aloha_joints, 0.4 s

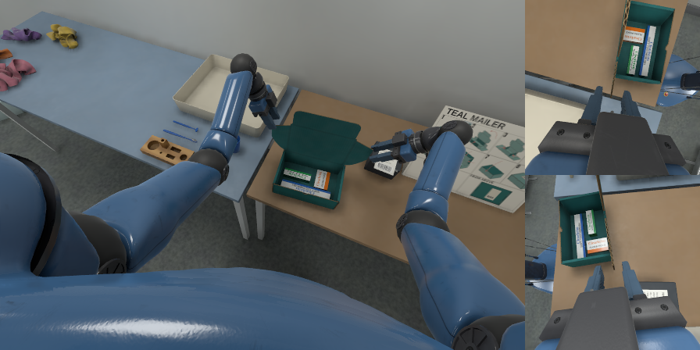R joints 20 36 62 40 -104 -98, 633 -269 995, 10 63 -77, 99 -10 5, 36. L joints -2 42 65 26 -103 -88, 666 102 1034, 1 -43 -90, -99 9 -5, 36. Torso joints 763. Base. Camera 94 14 1671, 48 11 -87, 22 -98 0
[-0.029, 0.730, 1.126, 0.460, -1.806, -1.527, 0.39, 0.352, 0.637, 1.080, 0.705, -1.807, -1.705, 0.38, 0.763, 0.000, 0.000, 0.000]

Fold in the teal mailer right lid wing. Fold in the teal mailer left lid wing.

[-0.052, 0.722, 1.067, 0.445, -1.737, -1.533, 0.24, 0.321, 0.638, 1.011, 0.697, -1.749, -1.738, 0.23, 0.763, 0.000, 0.000, 0.000]
